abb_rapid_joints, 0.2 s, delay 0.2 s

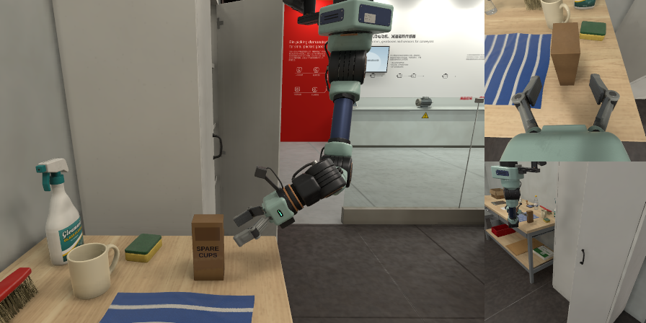R joints -127 20 89 -52 -82 62, -180 533 1019, 41 74 -53, 87 -49 0, 84. Torso joints 358. Base. Camera -749 863 1357, 83 -50 -25, -52 -86 0
MoveAbsJ [-127.3,20.1,88.7,-51.6,-81.6,61.6], vmax, fine, tool0;
g_MoveTo 83.9;
Set_torso [358.3];
Set_base [0.0,0.0,0.0];

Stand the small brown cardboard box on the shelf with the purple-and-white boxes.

MoveAbsJ [-121.2,23.8,80.6,-50.2,-74.0,61.6], vmax, fine, tool0;
g_MoveTo 73.9;
